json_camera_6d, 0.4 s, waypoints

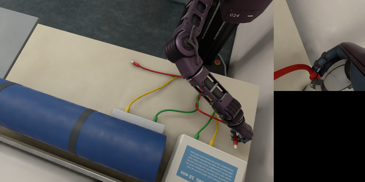R 404 191 773, -4 72 69, 98 14 -10, 9, tips 9 27 104, 21 48 105, 5 50 105, -9 36 47, -18 35 42. Base. Camera 898, -5 -31 -95
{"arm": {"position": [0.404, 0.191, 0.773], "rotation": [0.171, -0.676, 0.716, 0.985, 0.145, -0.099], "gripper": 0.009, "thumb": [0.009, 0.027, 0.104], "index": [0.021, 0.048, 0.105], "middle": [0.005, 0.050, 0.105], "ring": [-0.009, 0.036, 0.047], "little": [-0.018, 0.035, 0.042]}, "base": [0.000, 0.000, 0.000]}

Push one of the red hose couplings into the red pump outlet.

{"arm": {"position": [0.404, 0.192, 0.773], "rotation": [0.172, -0.676, 0.717, 0.984, 0.146, -0.098], "gripper": 0.000, "thumb": [0.015, 0.050, 0.095], "index": [0.018, 0.038, 0.101], "middle": [0.004, 0.038, 0.099], "ring": [-0.009, 0.036, 0.047], "little": [-0.018, 0.034, 0.043]}, "base": [0.000, 0.000, 0.000]}
